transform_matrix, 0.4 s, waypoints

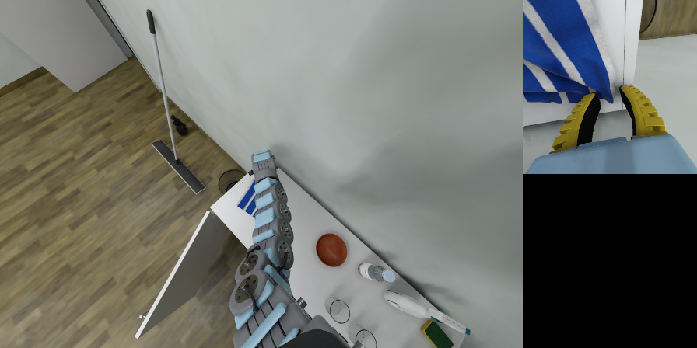R 649 -222 835, 20 -17 -97, 86 51 8, 36. Base. Head -25 69. Camera 271 -23 1810, 33 -15 -93, -42 -91 0
matrix: -0.477 0.856 0.197 0.649 0.843 0.509 -0.171 -0.222 -0.247 0.085 -0.965 0.835; gripper: 0.036
base: 0.000 0.000 0.000
head: -0.433 1.200

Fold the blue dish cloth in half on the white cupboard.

matrix: -0.478 0.863 0.166 0.634 0.854 0.500 -0.141 -0.212 -0.204 0.074 -0.976 0.869; gripper: 0.035
